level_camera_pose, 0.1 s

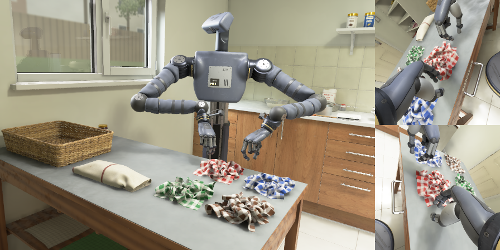R 120 397 1307, 0 100 0, 27 0 -96, 22, tips 15 28 124, 23 65 125, 6 65 126, -10 40 66, -22 39 60. L 301 389 1217, 0 100 0, 96 0 28, 22, tips 15 -28 124, 23 -65 125, 6 -65 125, -10 -40 66, -21 -39 59. Base. Camera 463, 1 21 98, 100 -4 0
R530599577500600500527500404022t500500500i500500500m500500500r500500500l500500500 L575597554500600500596500528022t500500500i500500500m500500500r500500500l500500500 B500500500

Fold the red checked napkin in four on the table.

R531603575500600500529500404022i500501500r500500501 L574602555500600500595500530022m500500501l500500501
